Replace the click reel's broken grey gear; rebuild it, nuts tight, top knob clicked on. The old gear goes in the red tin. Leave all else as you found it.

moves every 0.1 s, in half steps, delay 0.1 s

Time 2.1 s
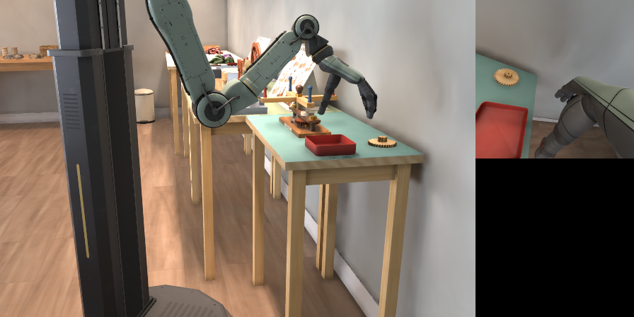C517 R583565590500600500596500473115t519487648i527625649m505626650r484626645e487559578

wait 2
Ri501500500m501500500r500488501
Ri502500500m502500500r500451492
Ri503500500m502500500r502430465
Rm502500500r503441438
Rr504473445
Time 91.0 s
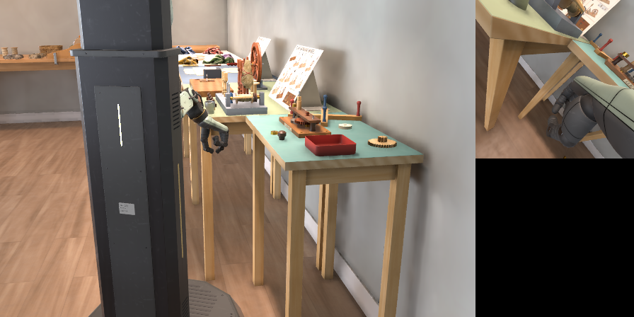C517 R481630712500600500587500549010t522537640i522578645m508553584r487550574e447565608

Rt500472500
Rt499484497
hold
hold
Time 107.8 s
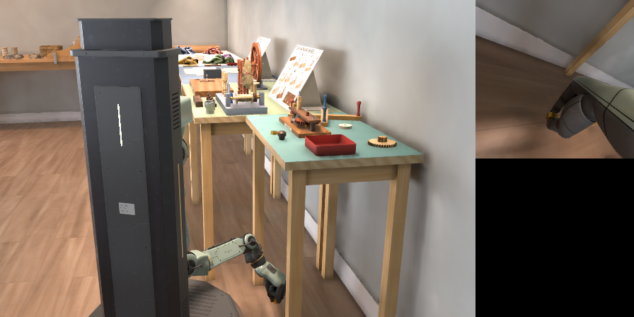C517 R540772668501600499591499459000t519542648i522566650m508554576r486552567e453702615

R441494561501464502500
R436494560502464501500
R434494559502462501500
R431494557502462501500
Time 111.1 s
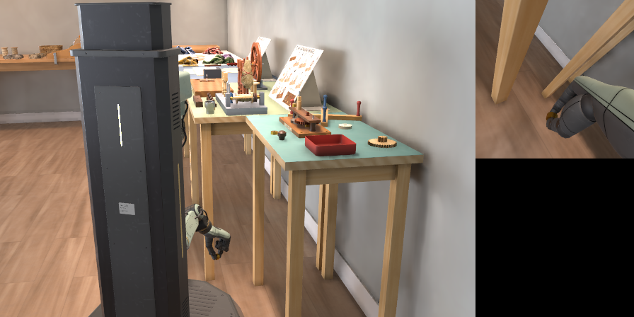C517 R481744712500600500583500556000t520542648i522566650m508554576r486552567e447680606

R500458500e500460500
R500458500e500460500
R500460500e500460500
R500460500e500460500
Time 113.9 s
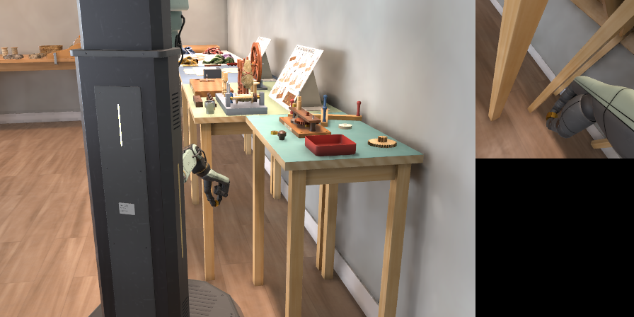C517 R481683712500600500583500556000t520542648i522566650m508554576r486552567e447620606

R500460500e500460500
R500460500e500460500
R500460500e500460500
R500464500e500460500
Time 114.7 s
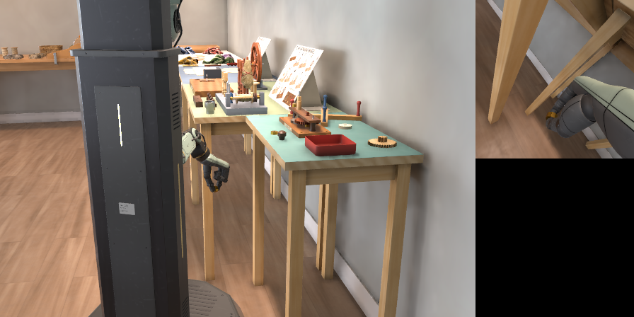C517 R481667712500600500583500556000t521542648i522566650m508554576r486552567e447602606

hold
hold
Rt502514495
hold
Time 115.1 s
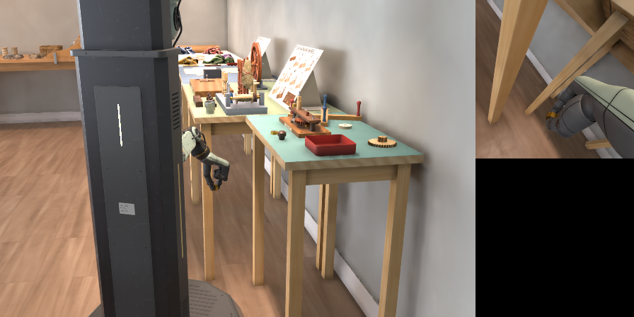C517 R481667712500600500583500556000t521542648i522566650m508554576r486552567e447602606

hold
R500496500
R500490500e500490500
R500478500e500478500
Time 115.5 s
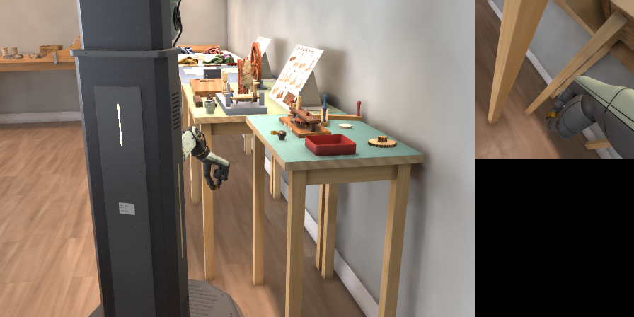C517 R481666712500600500583500556000t520542648i522566650m508554576r486552567e447602606

R500466500e500466500
R500456500e500460500
R500446500e500458500
R500448500e500458500
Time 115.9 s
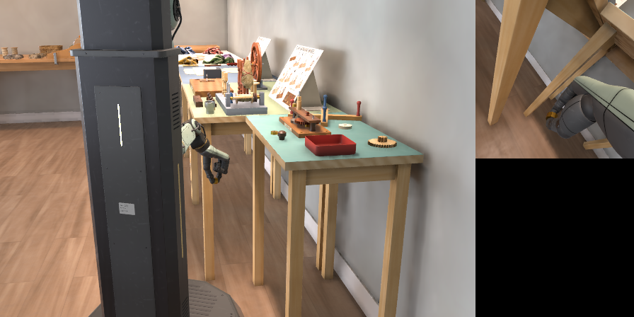C517 R481656712500600500583500556000t520542648i522566650m508554576r486552567e447593606

R498456501e500458500
R500460500e500458500
R500460500e500458500
R500458500e500458500
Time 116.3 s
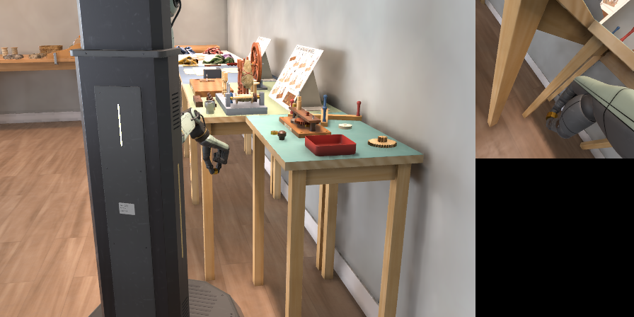C517 R481647712500600500583500556000t520542648i522566650m508554576r486552567e447584606

R500456500e500458500
R500458500e500458500
R500458500e500458500
R500458500e500458500
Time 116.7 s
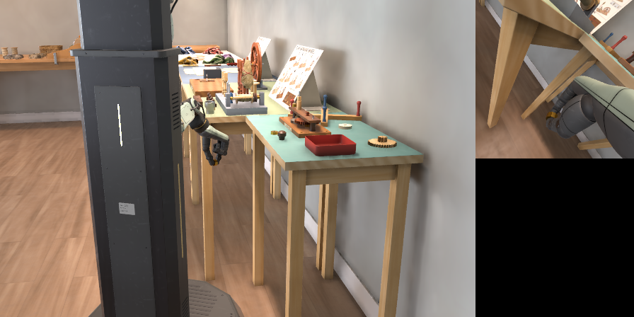C517 R481637712500600500583500556000t520542648i522566650m508554576r486552567e447574606

R500458500e500458500
R500458500e500458500
R500464500e500458500
R500474500e500462500
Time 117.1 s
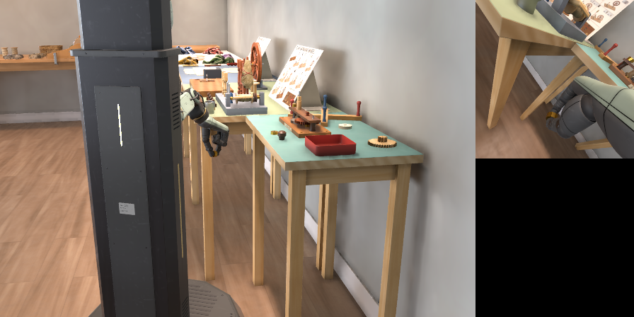C517 R481628712500600500583500556000t520542648i522566650m508554576r486552567e447565606

R500486500e500478500
hold
hold
R502484499500496500500
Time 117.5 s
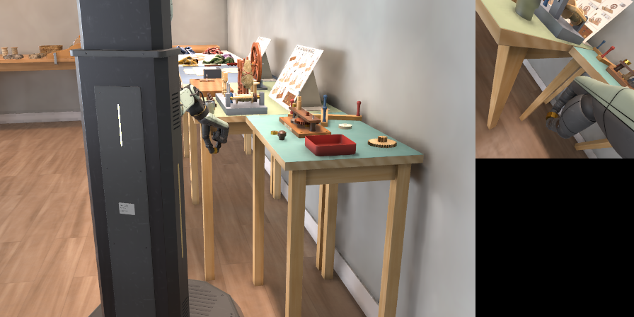C517 R481627712500600500583500556000t520542648i522566650m508554576r486552567e447562606

R502466499500490500500
R503444497500486500500t501514496
R505426496500480500500
R508410498500476500500
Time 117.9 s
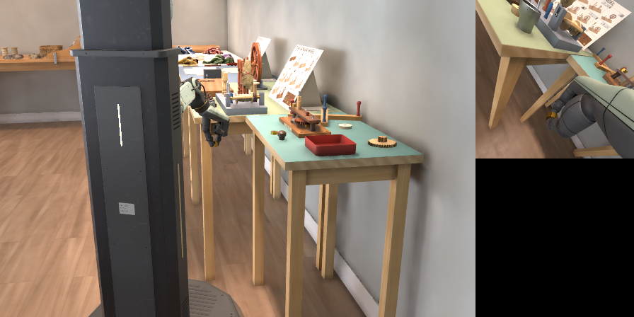C517 R481615711500600500576500565000t520542648i522566650m508554576r486552567e446562603

R510398497500472500500
R517396495498468501500
R526402495498466501500
R542422494500464500500
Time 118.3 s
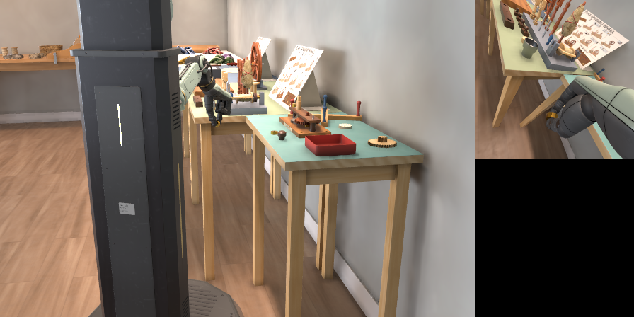C517 R485593710500600500559500581000t519542648i522566650m508554576r486552567e446562605

R558444492500464500500
R569468488498464501500
R580484487498464501500
R586494488500464500500
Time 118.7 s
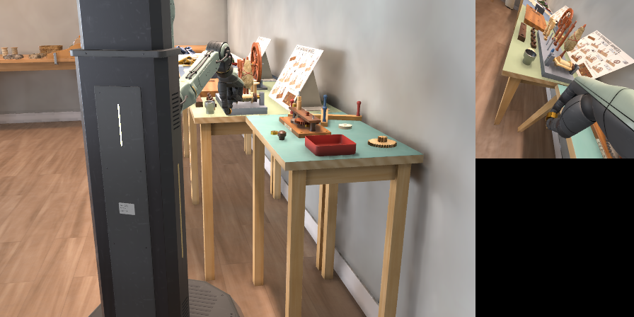C517 R497585708500600500537500593000t519542648i522566650m508554576r486552567e448562610

R590498487500464500500
R592500486500464500500
R592500488500464500500
R586500488499466498500
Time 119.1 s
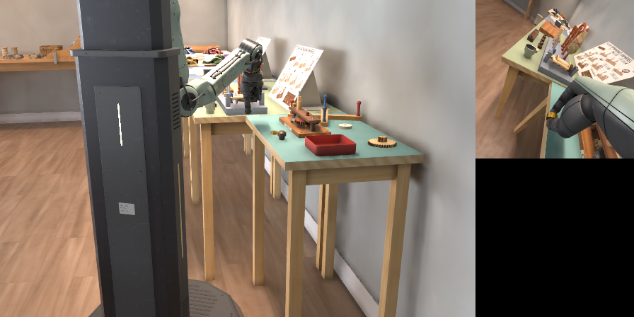C517 R520585705499600500506500600000t519542648i522566650m508554576r486552567e463560622

R576504488499470498500
R555520490500478500500
R534536494498488501500
R514538498498494499500
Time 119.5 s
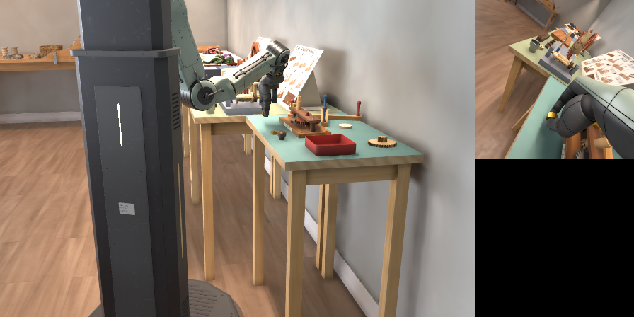C517 R532588703499600500489500599000t519542648i522566650m508554576r486552567e473557626

R504530499
R500522500
R500516500
R500508500
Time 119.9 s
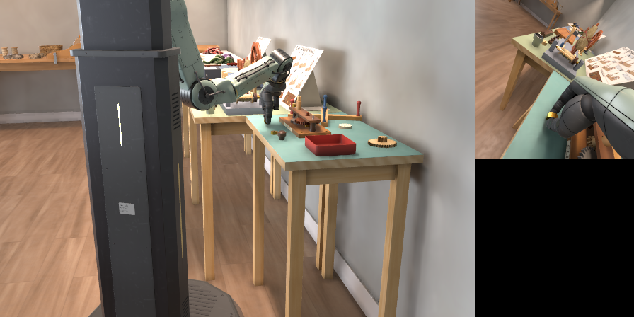C517 R533595703500600499487501599000t519542648i522566650m508554576r486552567e473557626

hold
hold
R498500501502500499500t503511497i502489496
Rt501504499i501496499
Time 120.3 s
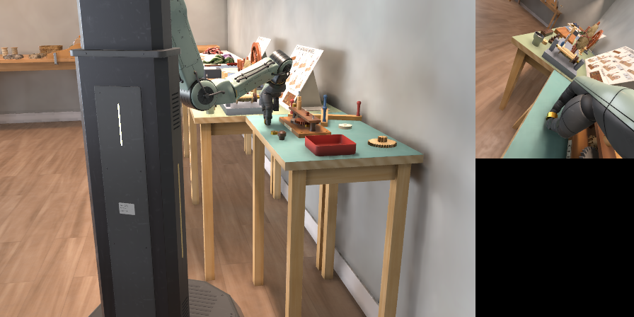C517 R533595703500600500487500599000t519542648i522566650m508554576r486552567e473557626

Rt500499500i500501500
hold
Rt500499500
Ri500501500
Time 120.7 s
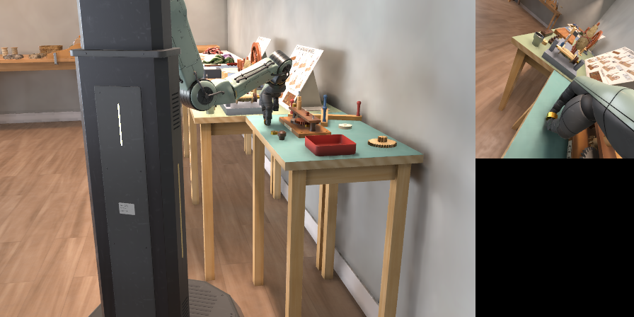C517 R533595703500600500487500599002t519540649i522568651m508554576r486552567e473557626

Rt500498500i500502500
Rt500494499i499508499m500500502r500499503
Rt500490500i498513499m500496505r500499506
Rt500489500i498513499m500500507r501499506
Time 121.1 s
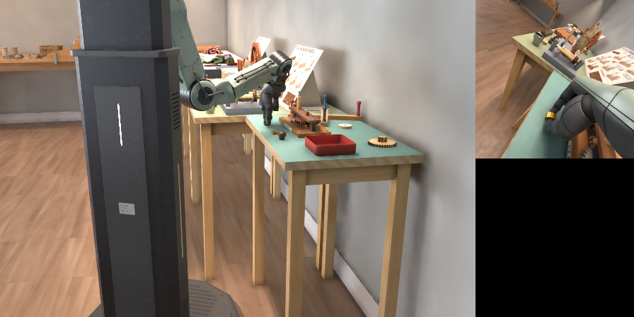C517 R533595703500600500487500599011t519534648i521575650m508553578r486551570e473557626

Rt500491500i498509500m500500505r501499507
Rt500496500i499504500m500503506r500499506
Rt500499500m500500507r500498505
hold
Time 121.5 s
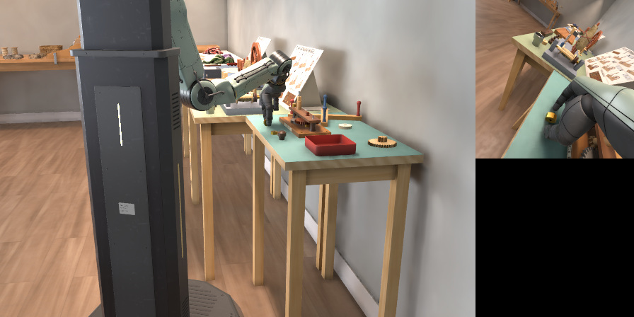C517 R533595703500600500487500599023t519526648i520585650m508553586r486549578e473557626

Rt500501500r500499502
Rr500500501
hold
R500498500
hold
R500490500
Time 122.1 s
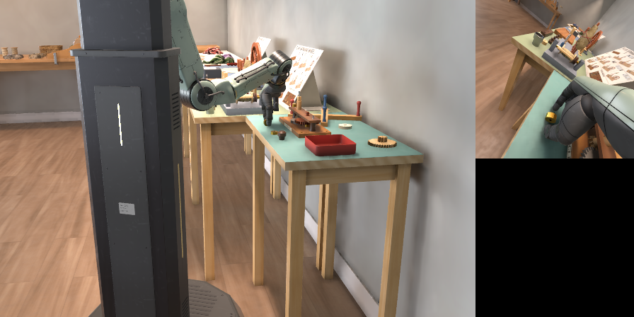C517 R533595703500600500487500599022t519527648i520585650m508553589r486548580e473557626

R500478500
R500468500500506500500
R500462500500512500500
R499462498499520496500
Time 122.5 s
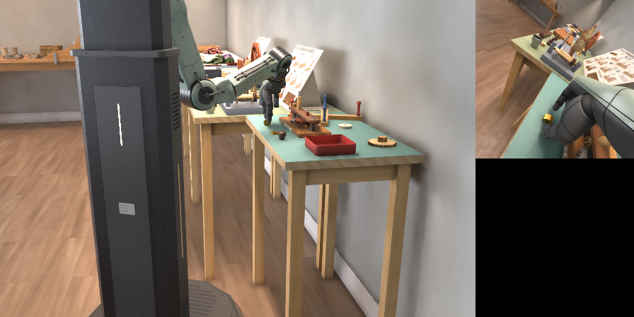C517 R533591703500600500489500599022t519527648i520585650m508553589r486548580e473557626

R498466499500526492500
R496480501499530488500
R497496503497532484500
R497504503497530482500
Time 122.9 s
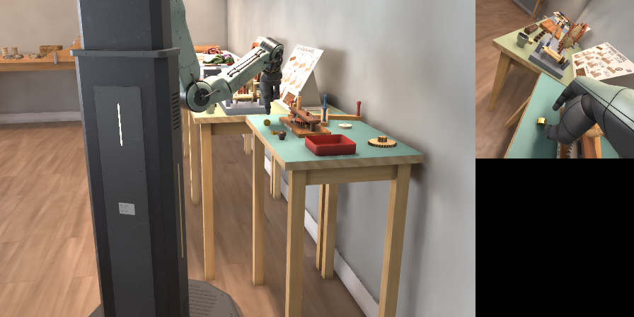C517 R533584703506600499508500600022t519527648i520585650m508553589r486548580e469558625

R497504503496530480500
R497502503496532480500
R494502502494532481500
R497504503493530483500
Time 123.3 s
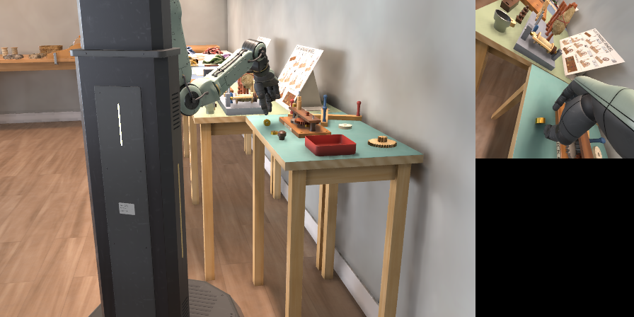C517 R533585703519598494532500595022t519527648i520585650m508553589r486548580e460560621

R497504505491530484500
R497504505491530484500
R497504505489530484500
R497504503487532485500
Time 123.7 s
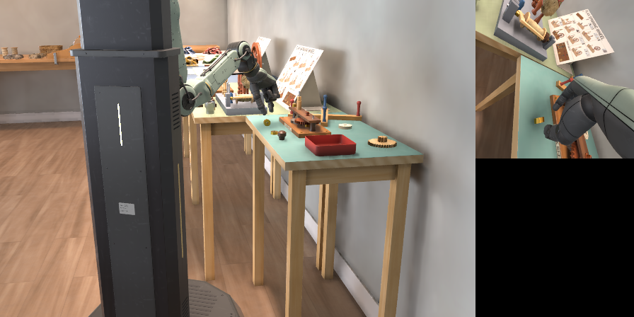C517 R533585703528594482554500584022t519527648i520585650m508553589r486548580e457561621

R499504504487532485500
R500504506487530485500
R500504506486530487500
R500504506484530488500
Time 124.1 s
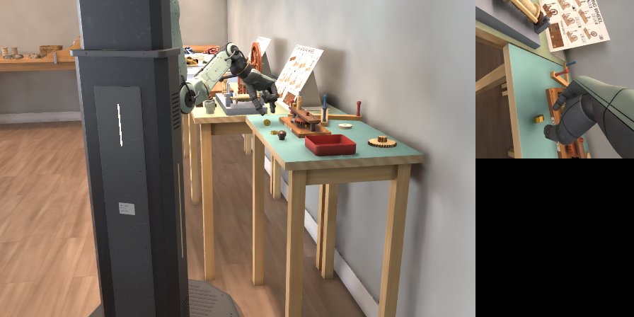C517 R533586704532588464575500567022t519527648i520585650m508553589r486548580e457559629

R499504504484530488500
R499504504485532490500
R502504506483532492500
R504504505483530492500
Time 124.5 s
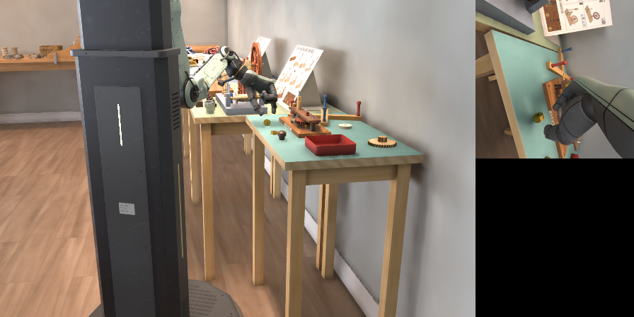C517 R533587704528580447589500546022t519527648i520585650m508553589r486548580e460556641

R502504506483530492500
R501502504486524496500
R501502504491516498500
R501502502494510500500
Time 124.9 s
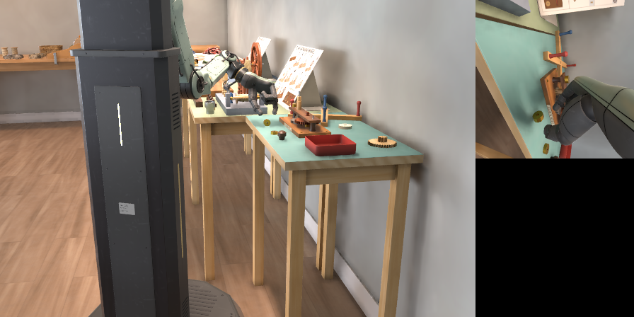C517 R533587704519572434596500528022t519527648i520585650m508553589r486548580e463551651

hold
hold
R500500500500500500500
hold
hold
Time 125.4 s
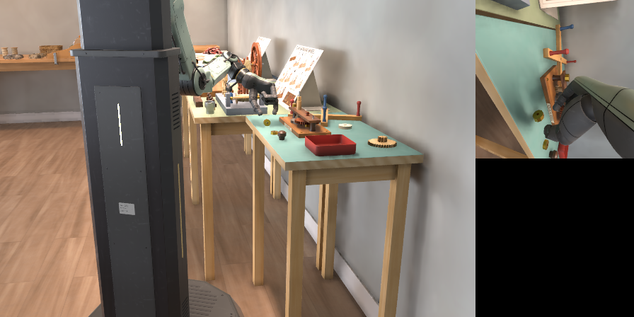C517 R533587704517571431597500525022t519527648i520585650m508553589r486548580e464550653

R500510500500504500500
R498524499500506500500
R498532499500506500500
R498534501500506500500
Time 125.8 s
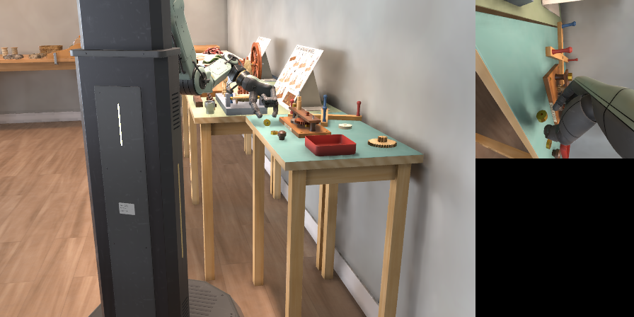C517 R532592704515571431598500521022t519527648i520585650m508553589r486548580e464550654

R500528500
R500520500
R500510500
hold
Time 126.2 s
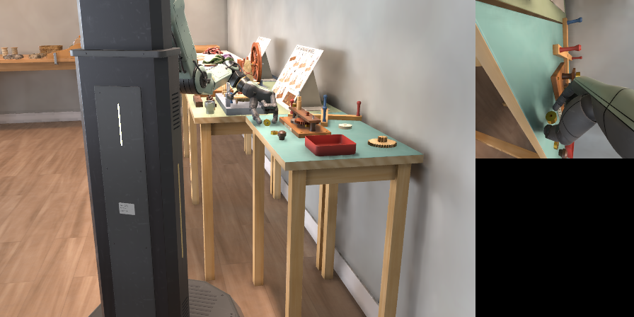C517 R532596704514570430598500519022t519527648i520585650m508553589r486548580e465549655

R500500500
hold
hold
Rt500504500i500496500
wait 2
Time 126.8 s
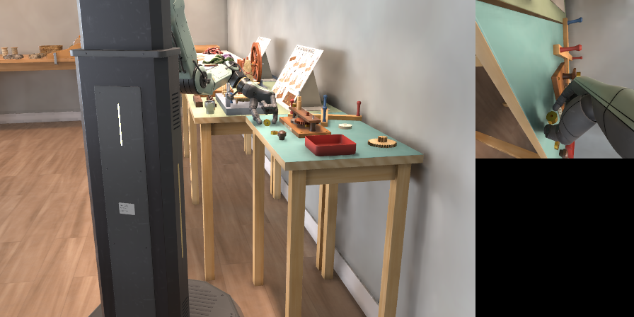C517 R532596704514571431598500520018t519530648i520582650m508553589r486548580e465549655

Rt500503500i500496500
hold
Rt500503500i500496500
Rt500503500i501496500
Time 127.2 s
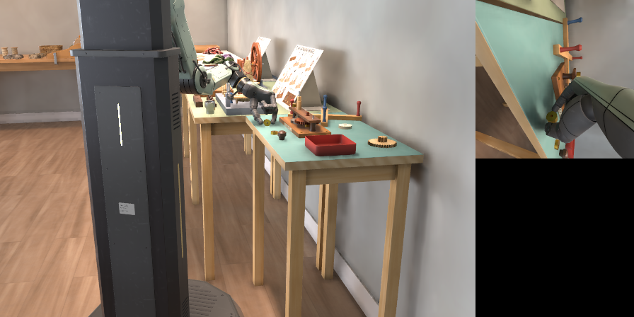C517 R532596704514571431598500520013t520533648i520578650m508553589r486548580e465549655

Rt500503500i501496500
Rt500499500i500499500
Rt500505499i500495499m500500499r500500499
Rt501511498i501489497m500500496r500500496
Rt501515496i502486495
Rm500500496r500500496
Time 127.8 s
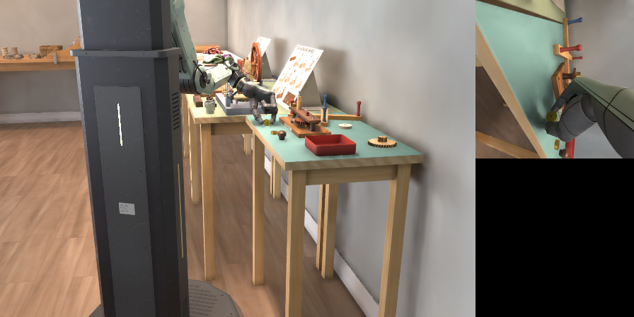C517 R532596704514571431598500520010t519535648i521576650m508553586r486549577e465549655

Rt501515496i502485496m500500496r500500497
Ri502486496m500500496r500500497
Rt502515496m500500496r500501497
R500500500502500499500m500500496r500501497
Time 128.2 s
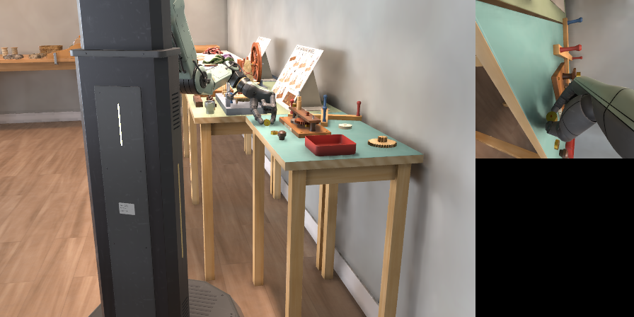C517 R532596704514571431598500520010t519535648i521575650m509553582r486549573e465549655

R499496498511500501500
R501494496520500505500m500500497r500501497
R502490493527500507500
R502488493533500507500m500501498r500501497
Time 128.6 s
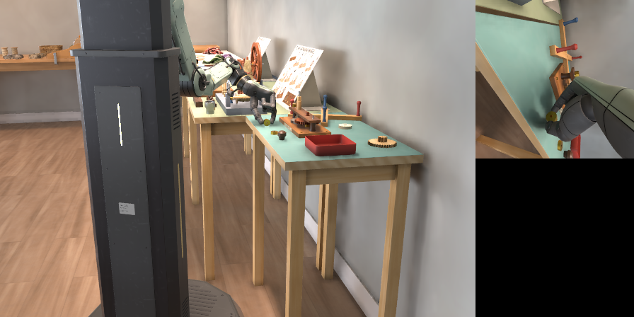C517 R532595704512580441598500520010t520535648i521575650m509553577r486550569e464552649

R502488491535500506500
R504488491535500506500
R502488493535500506500
R502490491535500506500
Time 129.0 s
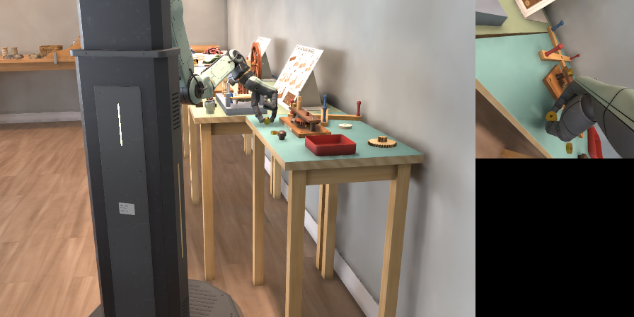C517 R533593703507593465598500520010t520535648i521575650m509554576r486551567e462556638

R502492491535500506500
R504492491535500506500
R504494491535502506500
R502498491536502508500
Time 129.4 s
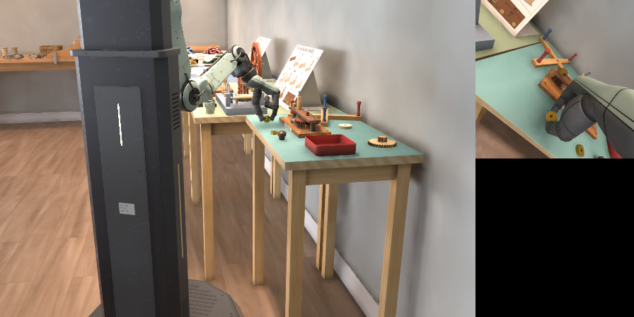C517 R533592703503599488598500520010t520535648i521575650m509554576r486551567e460559630

R502500491536500508500
R502504491535500506500
R502508491535500506500
R502510491537500506500
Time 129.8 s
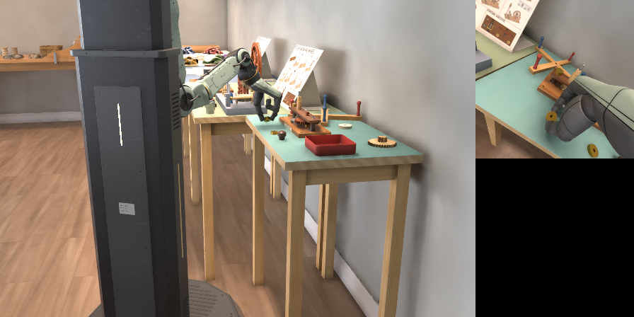C517 R533593702496598519598500520010t520535648i521575650m509554576r486551567e454561617

R504510491537500506500
R503512489535500506500
R502514491535500506500
R502514493537500506500
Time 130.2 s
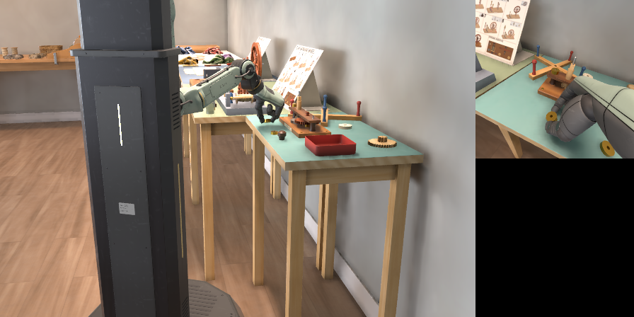C517 R534594701491591541598500520010t520535648i521575650m509554576r486551567e449562611

R502514491537500506500
R502514491535502506500
R502512493529502506500
R501508496520500505500
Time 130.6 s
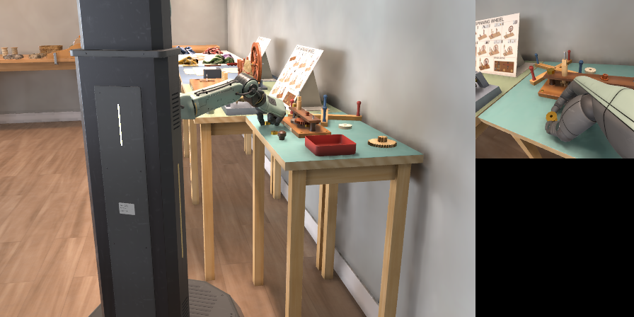C517 R534597701487576564598500520010t520535648i521575650m509554576r486551567e443562605

R499506498511500501500
hold
hold
Rt501511497i502489497r500501500
